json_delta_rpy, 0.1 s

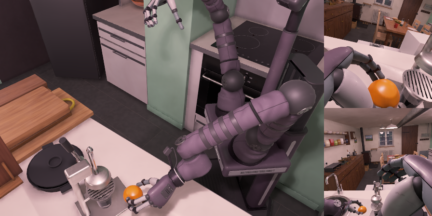R 427 -31 561, -14 76 -64, 80 46 38, 114, tips 15 -24 137, 21 109 141, 4 109 141, -13 110 136, -28 111 118. L 579 394 141, 72 -30 -63, -44 -90 -7, 54, tips 15 -5 140, 24 -72 140, 7 -77 140, -10 -36 57, -23 -36 52. Camera 525 845 953, -6 -74 -68, -100 8 1

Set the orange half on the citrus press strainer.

{"left": {"position": {"x": 5.0, "y": -0.3, "z": 3.9}, "rotation": {"roll": 0.3, "pitch": -0.1, "yaw": 1.3}, "grip": 0.35}}
